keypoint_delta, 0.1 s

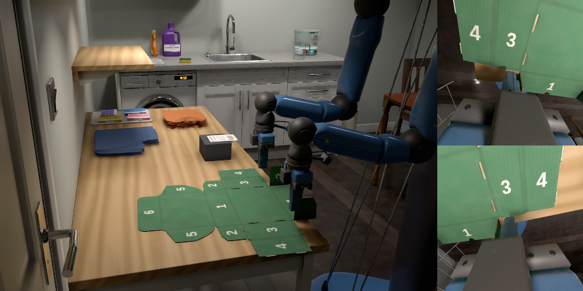R 162 557 1332, 1 100 -1, -20 2 98, 0. L 223 557 1031, 0 100 1, -19 -1 98, 0. Base. Camera 626, 0 34 94, 100 -1 0

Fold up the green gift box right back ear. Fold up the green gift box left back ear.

R447511511498501503497500503 L453511471502501495501500495 B500500500
